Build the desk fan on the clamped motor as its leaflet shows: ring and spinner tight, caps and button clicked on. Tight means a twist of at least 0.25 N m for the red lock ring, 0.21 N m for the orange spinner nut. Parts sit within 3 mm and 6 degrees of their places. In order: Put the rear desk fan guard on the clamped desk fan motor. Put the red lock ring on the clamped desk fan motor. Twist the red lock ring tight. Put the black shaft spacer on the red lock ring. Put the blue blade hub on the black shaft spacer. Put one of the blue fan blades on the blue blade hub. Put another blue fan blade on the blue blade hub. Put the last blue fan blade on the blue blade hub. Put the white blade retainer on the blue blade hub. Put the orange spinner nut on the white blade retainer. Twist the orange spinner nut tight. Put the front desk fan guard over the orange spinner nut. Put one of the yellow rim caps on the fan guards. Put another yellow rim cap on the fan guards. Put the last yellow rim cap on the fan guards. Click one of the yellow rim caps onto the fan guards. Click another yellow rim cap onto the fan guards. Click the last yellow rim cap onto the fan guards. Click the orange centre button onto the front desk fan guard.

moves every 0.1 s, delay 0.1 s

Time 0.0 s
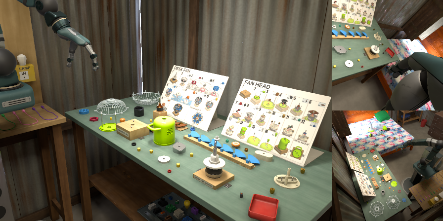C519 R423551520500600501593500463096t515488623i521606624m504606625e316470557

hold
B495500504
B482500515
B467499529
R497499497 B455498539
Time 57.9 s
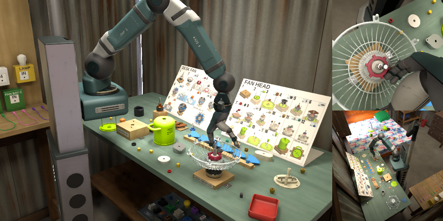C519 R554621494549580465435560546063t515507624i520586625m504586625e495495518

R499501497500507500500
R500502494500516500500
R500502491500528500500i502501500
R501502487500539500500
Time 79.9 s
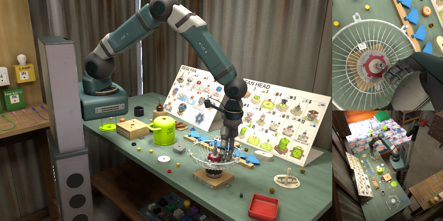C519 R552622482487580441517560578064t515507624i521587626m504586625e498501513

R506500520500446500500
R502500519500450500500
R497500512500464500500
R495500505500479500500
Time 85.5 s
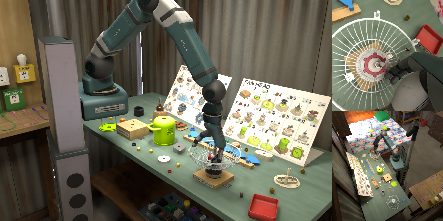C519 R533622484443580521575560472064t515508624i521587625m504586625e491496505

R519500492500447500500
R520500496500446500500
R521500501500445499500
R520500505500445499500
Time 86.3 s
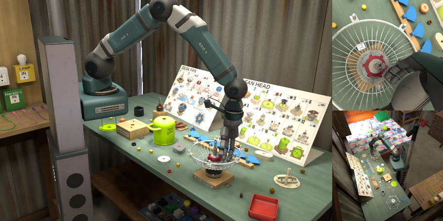C519 R551622482484580442521560577064t515508624i521587625m504586625e498501513

R506500520500446500500
R503499519500449500500
R498500513500463500500
R496501505500479500500
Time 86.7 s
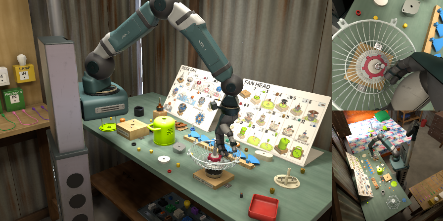C519 R555622491529580447461560570064t515508624i521587625m504586625e497498517

R496501500500491500500
R497500498
R498500499
hold
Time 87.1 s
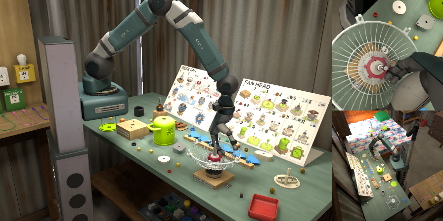C519 R554623491536580451453560564064t515508624i520586625m504586625e496497517

Ri501500500
hold
R499500499500501500500i502500500
R499500498500504500500i502501500
R499500496500509501500
R498501493500519501500
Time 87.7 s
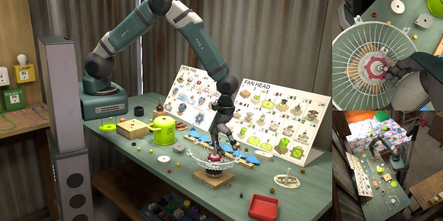C519 R554622490532580449457560567063t515508624i521586625m504586625e497497517

R497501490500528500500
R497501488500534500500
R496501487500537500500
R495501486500538500500i501497501
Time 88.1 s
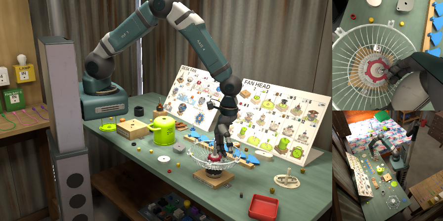C519 R552622486504580440493560580066t515508624i521592625m504586625e497499515

R493502486500537500500i501494501
R493503487500535499500i500490501
R493505487500531499500i499486501
R494505488500522499500i498482502
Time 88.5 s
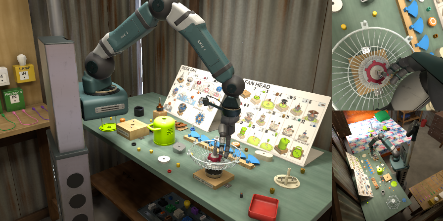C519 R548621484474580445533560573070t515507624i525600623m504586625e497499512

R495506489500513499500i496478502
R497506490500506499500i496474502
Ri495471502
Ri494468501
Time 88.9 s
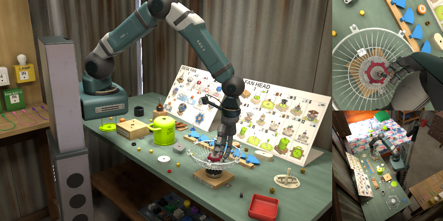C519 R547621484468580448541560568071t515507624i526601623m504586625e497499511

Ri494465501
Ri494463500
Ri494461499
Ri494459498
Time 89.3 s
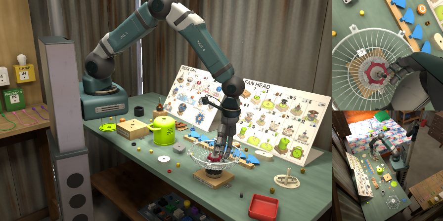C519 R547621484468580448541561568069t515507624i525598624m504586625e497499512

R498506490i494458497
R498505490
R499504490i495459496
R501501490
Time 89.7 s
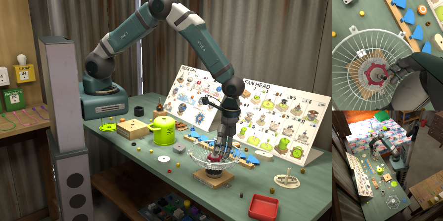C519 R547622485468580448540561569068t515507624i522595625m504586625e497500512

R502497491i496460495
R502488492500500499500
R502477492
R499471493i500480497
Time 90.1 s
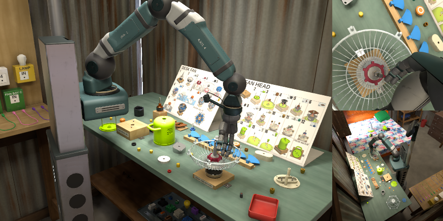C519 R548617482469580448541560569050t515507624i518560621m504586625e495497512

R501467500i502519504
R502465504i502527505
R501466502i503523503
R500474499
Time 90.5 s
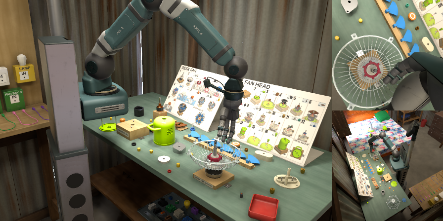C519 R548602483469580448541560569061t515508624i520582626m504586625e489490515

R500485499
R500494500
R500498500
R499499499
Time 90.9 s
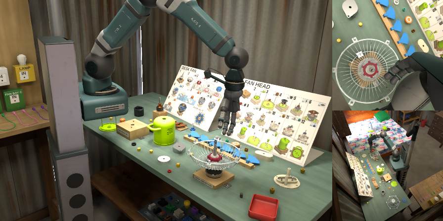C519 R548598483469580448541560569063t515508624i521586626m504586625e487489515

hold
hold
B495500504
B485500511
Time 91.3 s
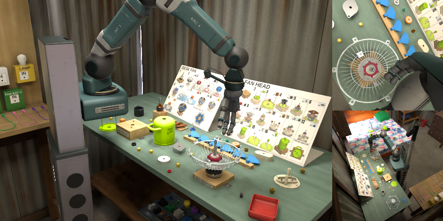C519 R548598483469580448540560569063t515507624i521586626m504586625e487489515

B472500520
R498499499 B461499528
B452498535
R500500501 B445498540
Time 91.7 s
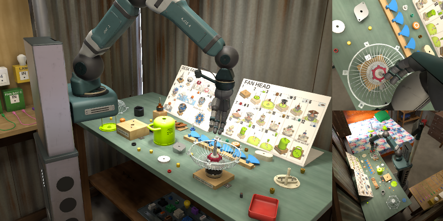C519 R537598486473580446535560572063t515507624i521586626m504586625e474489513

B439498542
B437497545
B435497547
B436497545
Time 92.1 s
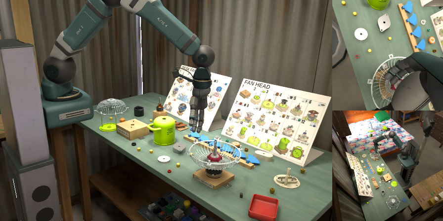C519 R518598488481580443525560576063t515507624i521586626m504586625e452489506

B440498543
B446498538
B453498534
B463499527
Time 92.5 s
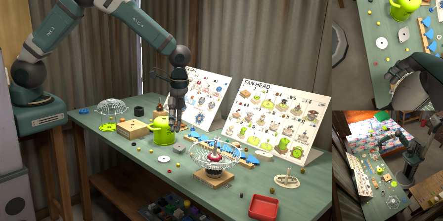C519 R502597488488580441515560578063t515507624i521586626m504586625e434489498

B473499518
R501501500 B485499510
R501501500
hold
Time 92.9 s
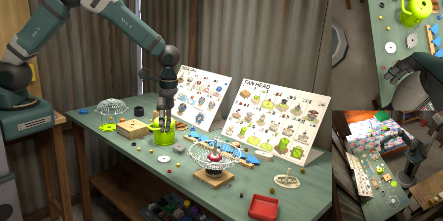C519 R496597486490580441513560579063t515507624i521586626m504586625e428489494

hold
hold
hold
hold
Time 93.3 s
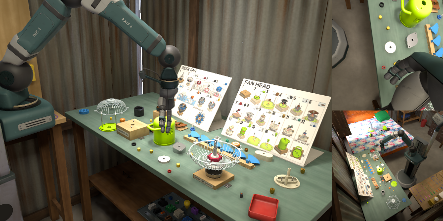C519 R497598486490580441513560579063t515507624i521586626m504586625e428489494

R499500505500501499500 B500500500
R498499513500503497500
R495499528501506494500
R491501542501508492500
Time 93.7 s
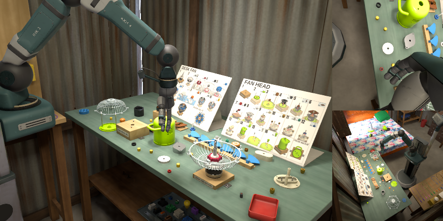C519 R496598493491580441519559578063t515507624i521586626m504586625e426487497

R486503552503510490500
R483506557505512489500
R479509557507513489500
R476513557509513489500
